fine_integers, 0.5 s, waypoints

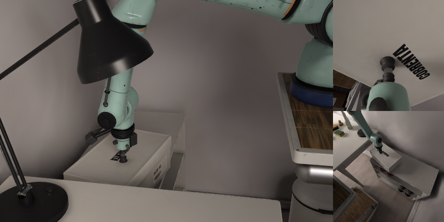R 792 -54 114, 7 -7 -100, 77 -63 9, 0. Camera 469 877 703, 18 -90 -40, -98 -19 -2
79248,-5419,11391,27595,13023,495,0

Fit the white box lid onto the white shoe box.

79250,-5389,13402,27585,13020,467,4000
